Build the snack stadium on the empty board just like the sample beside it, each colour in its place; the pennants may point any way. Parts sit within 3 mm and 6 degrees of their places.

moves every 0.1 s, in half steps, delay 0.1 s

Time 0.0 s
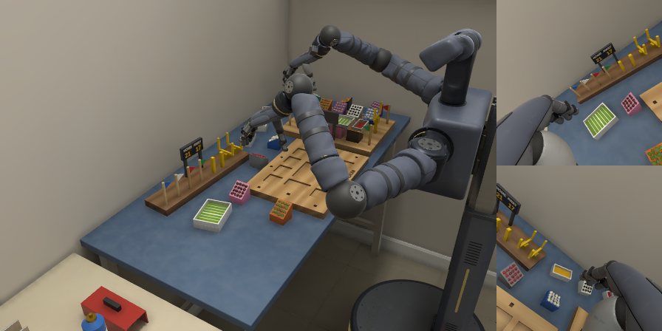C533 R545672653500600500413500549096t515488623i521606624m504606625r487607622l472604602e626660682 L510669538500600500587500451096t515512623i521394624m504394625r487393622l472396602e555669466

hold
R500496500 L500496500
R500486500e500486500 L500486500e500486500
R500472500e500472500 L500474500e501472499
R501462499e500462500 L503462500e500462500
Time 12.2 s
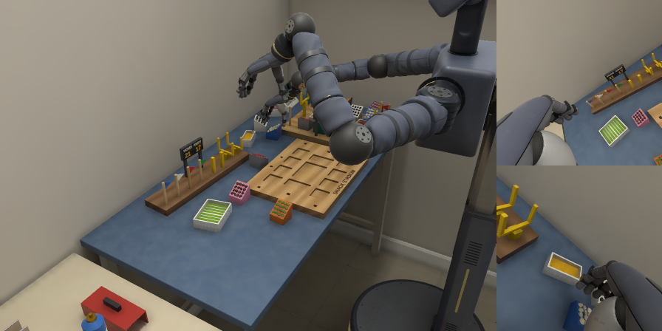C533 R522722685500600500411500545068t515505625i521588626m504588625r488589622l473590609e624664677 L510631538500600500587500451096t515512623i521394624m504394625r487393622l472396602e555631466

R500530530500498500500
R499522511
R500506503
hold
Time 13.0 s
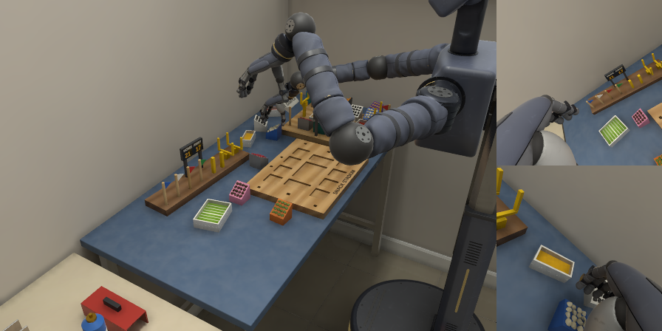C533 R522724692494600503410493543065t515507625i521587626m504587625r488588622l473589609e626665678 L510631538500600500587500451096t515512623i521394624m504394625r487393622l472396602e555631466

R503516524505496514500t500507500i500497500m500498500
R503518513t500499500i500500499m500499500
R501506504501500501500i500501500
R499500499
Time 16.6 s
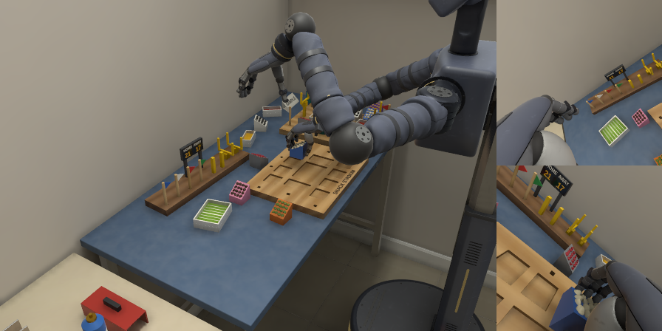C533 R545724614487599507414485548050t515513624i521578625m504578625r487578621l473574609e625684664 L510631538500600500587500451096t515512623i521394624m504394625r487393622l472396602e555631466

R534504382499504499500e465528427
R535508383e468528422
R535512386500502500500e471526416
R532518397500504500500e479524417
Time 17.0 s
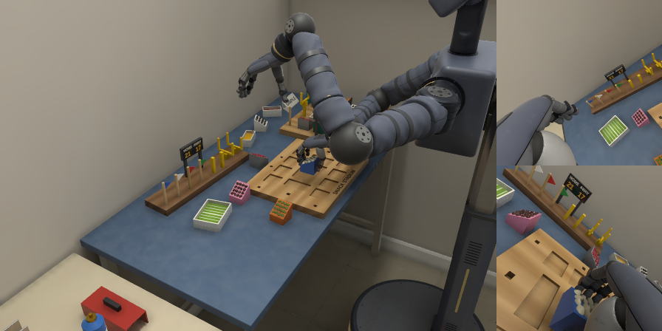C533 R552726592488599507415486550050t515513624i521578625m504578625r487579621l473574609e618690647 L510631538500600500587500451096t515512623i521394624m504394625r487393622l472396602e555631466

R527522409e487520426
R521530433
R514532458
R505520482
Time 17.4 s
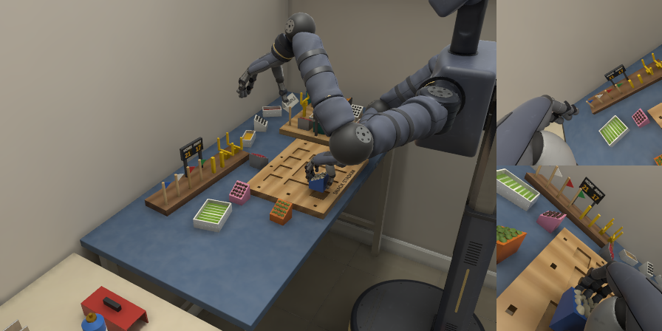C533 R556732577488599508415486551050t515513624i521578625m504578625r487579621l473574609e617694634 L510631538500600500587500451096t515512623i521394624m504394625r487393622l472396602e555631466

hold
R500500500
hold
hold
R501504501
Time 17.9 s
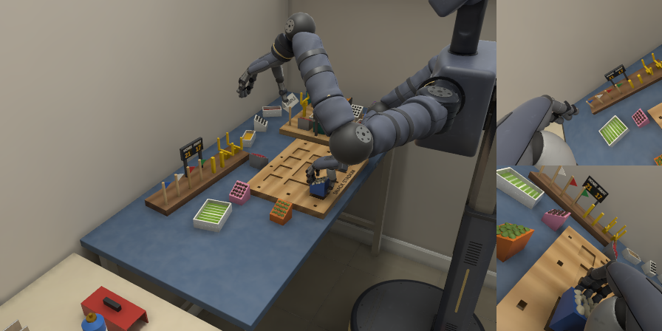C533 R556733576488599507415486551050t515513624i521578625m504578625r487579621l473574609e617695633 L510631538500600500587500451096t515512623i521394624m504394625r487393622l472396602e555631466

R501508501499502499500
R500510503497502500500
R499510501
R501510501
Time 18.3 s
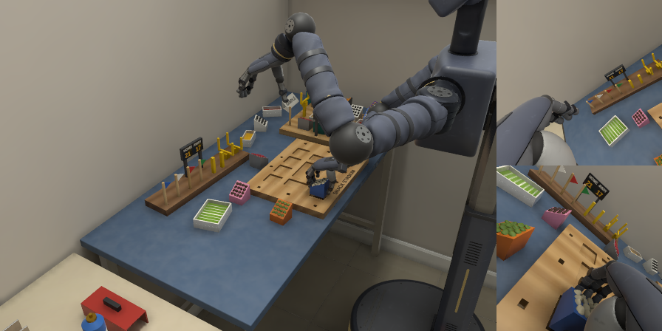C533 R556735576488599506416487552050t515513624i521578625m504578625r487579621l473574609e618696633 L510631538500600500587500451096t515512623i521394624m504394625r487393622l472396602e555631466

R500510500
R500508500
R500508500
R500508500
